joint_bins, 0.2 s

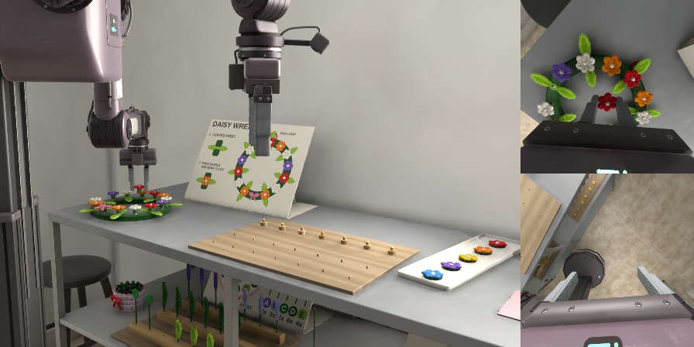R joints -31 120 23 122 -66 16 139, 393 -328 331, 0 0 -100, 0 -100 0, 110. L joints 0 -1 87 92 0 -91 5, 93 598 68, 0 0 -100, 100 4 0, 32. Torso joints 850. Base. Camera 322 -1132 434, 9 98 -18, 100 -9 1

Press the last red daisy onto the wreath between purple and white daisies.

128 128 128 128 128 128 128 255 129 133 155 122 114 128 102 60 128 128 128 128
